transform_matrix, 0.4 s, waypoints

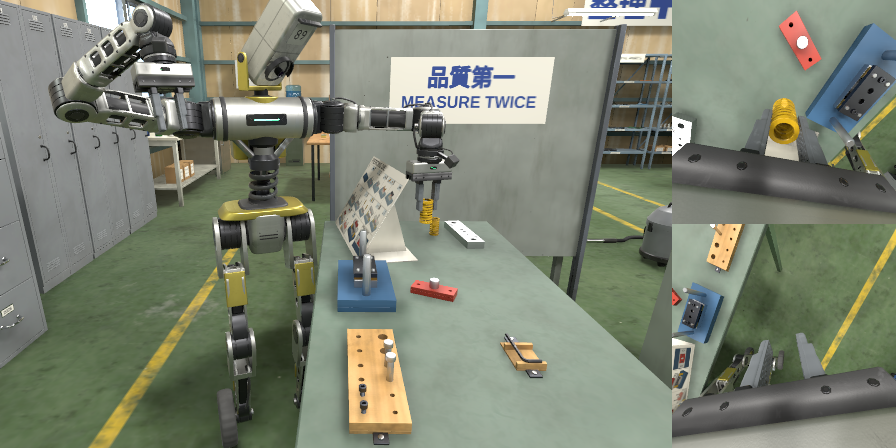R 416 -254 439, 28 9 -96, 30 -95 0, 32. L 416 365 210, 0 0 -100, -9 -100 0, 31. Base. Camera 1384 -239 509, -90 32 -30, 34 94 0
right matrix: 0.912 0.299 0.281 0.416 0.285 -0.954 0.088 -0.254 0.294 0.000 -0.956 0.439; gripper: 0.032
left matrix: 0.996 -0.090 -0.003 0.416 -0.090 -0.996 0.004 0.365 -0.004 -0.004 -1.000 0.210; gripper: 0.031
base: 0.000 0.000 0.000

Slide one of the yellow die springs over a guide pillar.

right matrix: 0.912 0.299 0.281 0.416 0.286 -0.954 0.088 -0.254 0.295 0.000 -0.956 0.439
left matrix: 0.969 -0.249 -0.002 0.478 -0.249 -0.969 -0.006 0.231 -0.001 0.006 -1.000 0.201; gripper: 0.000
